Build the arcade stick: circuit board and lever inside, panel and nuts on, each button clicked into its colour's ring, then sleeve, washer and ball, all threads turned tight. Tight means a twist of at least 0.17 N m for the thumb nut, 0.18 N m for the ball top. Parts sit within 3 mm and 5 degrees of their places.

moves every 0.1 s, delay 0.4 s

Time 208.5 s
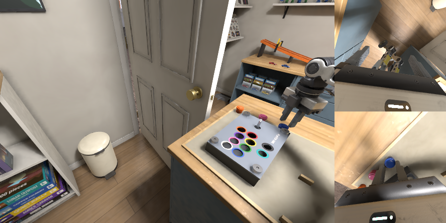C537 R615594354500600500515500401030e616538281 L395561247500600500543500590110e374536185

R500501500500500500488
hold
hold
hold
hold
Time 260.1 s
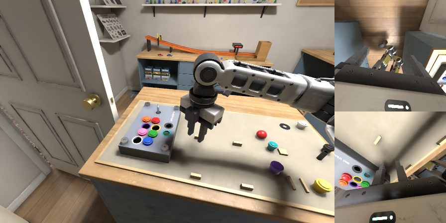C537 R523585327499600500567501426029e590543310 L395561248500600500543500590110e374536185

R554500485500492500500
R554500485500492499500
R554501485500492499500
R551505485499492500500e513489445
R545509487500493500500
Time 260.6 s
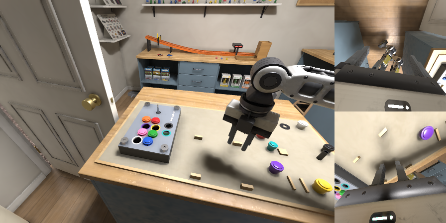C537 R553585318499600500578501437029e614538285 L395561248500600500543500590110e374536185

R528514493500496499500
R511516497500498499500
R502511500
hold
hold
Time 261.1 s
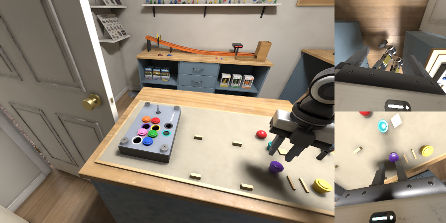C537 R577587311499600500585501448029e623530255 L395561248500600500543500590110e374536185

hold
hold
R500507499
R501513498
R501514499
R500511500
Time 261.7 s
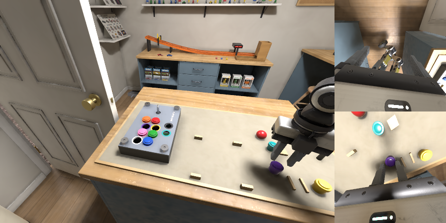C537 R580592310500600500586500449029e623529252 L395561248500600500543500590110e374536185

R500506500
R500502500
R500502500500500500489
hold
hold
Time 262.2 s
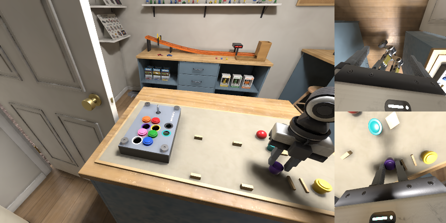C537 R581597310500600500586500449029e623529253 L395561248500600500543500590110e374536185

hold
R500502500499500500494
hold
hold
R500491500
R498479501
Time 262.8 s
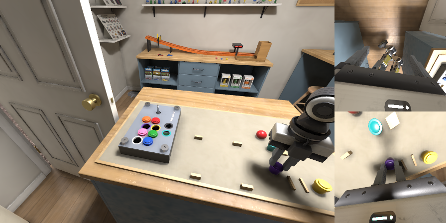C537 R581597310500600501586500449023e623529253 L395561248500600500543500590110e374536185

R490466503
R481460507
R469466512
R458478516500499500500
R452490518
